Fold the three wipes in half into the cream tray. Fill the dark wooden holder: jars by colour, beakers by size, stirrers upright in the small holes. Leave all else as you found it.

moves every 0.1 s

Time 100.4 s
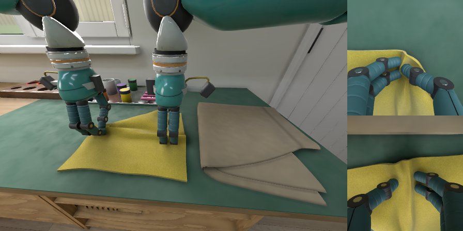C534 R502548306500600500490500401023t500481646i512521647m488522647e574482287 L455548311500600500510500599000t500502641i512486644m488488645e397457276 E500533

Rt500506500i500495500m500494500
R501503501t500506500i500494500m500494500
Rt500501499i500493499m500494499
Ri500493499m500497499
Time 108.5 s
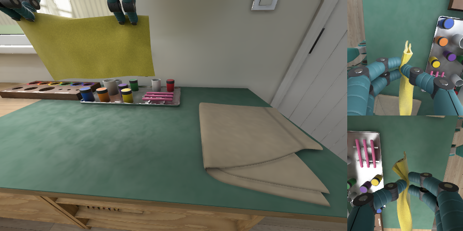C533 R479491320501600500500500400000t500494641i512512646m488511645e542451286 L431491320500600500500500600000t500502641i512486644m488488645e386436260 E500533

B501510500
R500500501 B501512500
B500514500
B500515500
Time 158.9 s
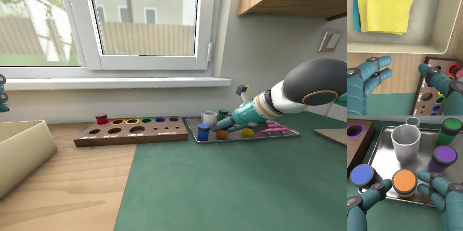C522 R545546338478571567595500531037t500472646i512527647m488526647e624504265 L418518296497598517478483596042t500530645i512471647m488471647e377446227 E488522

Rt500506500i500494500m500494500
Rt500506500i500494500m500494500
Rt500502499i500497499m500498499
Rt500505498i500495498m500496498
Rt500509497i500493498m500493498
Rt500510497i500493498m500493498
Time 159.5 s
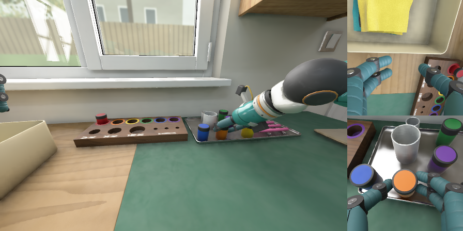C522 R545546338478571567595500531033t500474646i512524647m488524647e624504265 L418518296497598517478483596042t500530645i512471647m488471647e377446227 E488522

Rt500510497i500493498m500493498
Rm500493498
Ri500492498
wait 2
R500498500
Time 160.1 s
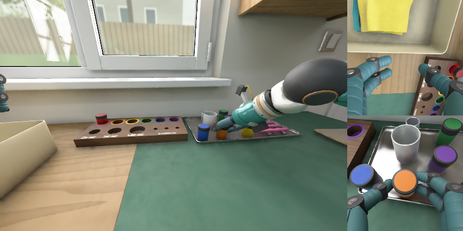C522 R545546338478571567595500531032t500475645i512524647m488524647e624504265 L418518296497598517478483596042t500530645i512471647m488471647e377446227 E488522

R500495500
R500491500
R500487500
R500483500
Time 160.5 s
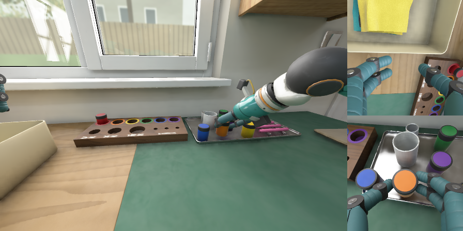C522 R545543338478571567595500531032t500475645i512524647m488524647e624502266 L418518296497598517478483596042t500530645i512471647m488471647e377446227 E488522

R500481500e502486505
R499480500
R497479501
R493481501500499500500
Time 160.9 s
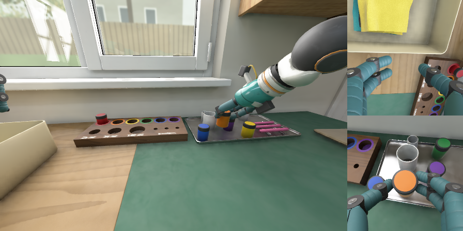C522 R544533338478571567595500531032t500475645i512524647m488524647e625497268 L418518296497598517478483596042t500530645i512471647m488471647e377446227 E488522

R488484502500498500500
R482487504500497500500
R476490505500496500500
R471492505500495500500
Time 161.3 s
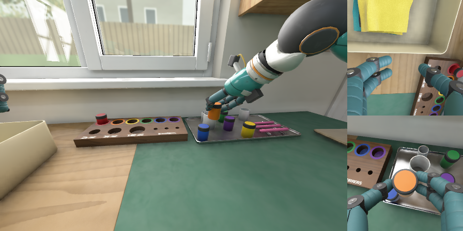C522 R535528340474571566593500536032t500475645i512524647m488524647e619497274 L418518296497598517478483596042t500530645i512471647m488471647e377446227 E488522

R468494505500494500500e477503520
R465496505500493500500e475503520
R462497504500492500500e473505519
R460498504500491500500e472505517
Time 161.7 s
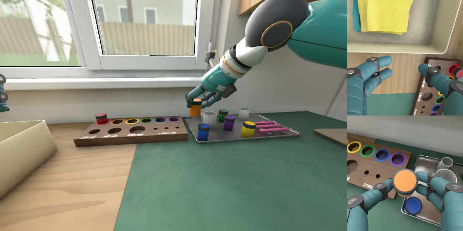C522 R521526342468571563589500545032t500475645i512524647m488524647e609499282 L418518296497598517478483596042t500530645i512471647m488471647e376446227 E488522

R459500505500490500500e471504516
R458501505500490500500e471504515
R457503504500489500500e470503514
R457502504501489501500e470502513
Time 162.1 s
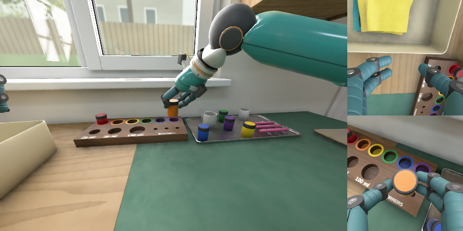C522 R500527344458571556580500560032t500475645i512524647m488524647e595501289 L418518296497598517478483596042t500530645i512471647m488471647e377446227 E488522

R458502505501490501500
R460504506500491500500
R461503508500492500500
R462505508500493500500
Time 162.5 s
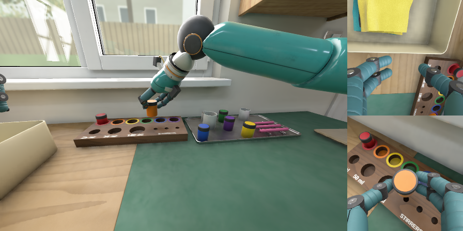C522 R482528347451571550572500570032t500475645i512524647m488524647e581501294 L418518296497598517478483596042t500530645i512471647m488471647e377446227 E488522

R464507508500494500500
R464507509501494500500e469497505
R464506509501494500500e468495505
R465506509500494501500e467495503
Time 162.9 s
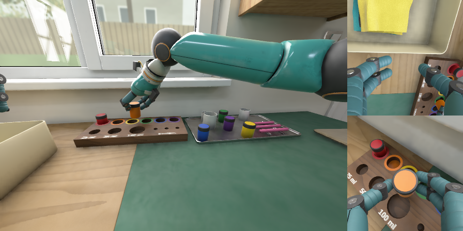C522 R466531351446571546565500576032t500475645i512524647m488524647e567500296 L418518296497598517478483596042t500530645i512471647m488471647e377446227 E488522

R466507509500494501500
R469505509501495500500
R474507508500496500500
R479506508500498500500
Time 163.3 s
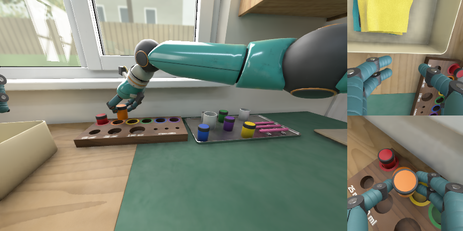C522 R453535355443571541559500581032t500475645i512524647m488524647e553499296 L418518296497598517478483596042t500530645i512471647m488471647e377446227 E488522

R483505507501499500500
R487506506
R491506506500500500500
R493504505
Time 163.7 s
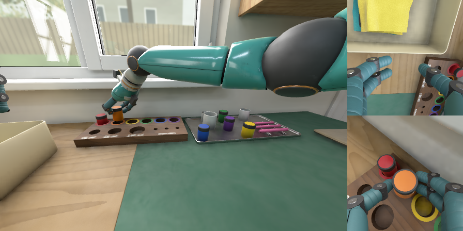C522 R447537358443571541559500581032t500475645i512524647m488524647e545498295 L418518296497598517478483596042t500530645i512471647m488471647e377446227 E488522

R494503504
R495503503
R497501502
hold
